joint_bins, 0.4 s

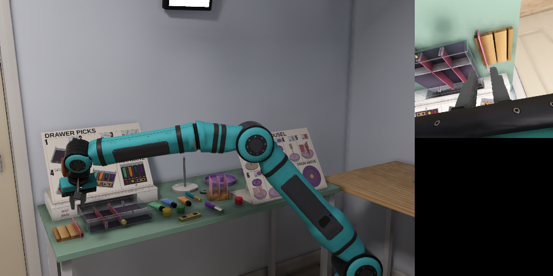R joints -47 34 63 -28 73 73, 792 639 127, 46 -16 -87, 33 94 0, 22. Base. Camera -419 1305 618, 66 -73 -20, -75 -67 -2

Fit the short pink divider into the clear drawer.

135 136 135 127 111 127 51 128 128 128
